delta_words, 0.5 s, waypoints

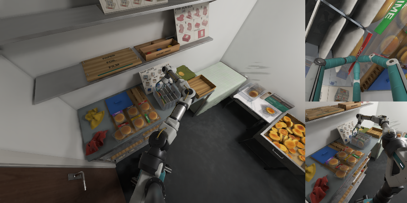R 60 921 755, -42 90 -15, -79 -44 -44, 5, tips 0 -7 199, 7 6 199, -8 6 199. Base. Head -68 56. Camera 1054, 0 84 55, 100 0 0

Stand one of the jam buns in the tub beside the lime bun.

R left 1 up 12 away 2 tipnear 1 cw 2 close 5t500503499i499498499m501498500 B500500500 E501500
